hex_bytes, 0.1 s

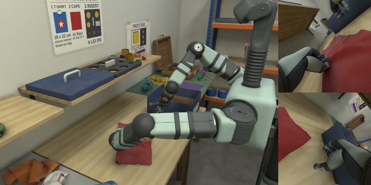R 115 609 1097, 0 100 -1, -14 1 99, 50, tips 12 8 105, 18 70 105, 3 71 105, -11 71 102. L -78 674 956, 10 90 43, 5 43 -90, 0, tips 14 -38 102, 18 -49 105, 3 -48 104, -10 -44 103. Base. Camera 693, 0 39 92, 100 0 0

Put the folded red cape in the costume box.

80080080080080080060D8008008008008008008008008008008008008237B9823800800800FFF80080080080080080080080080080080080080084B801
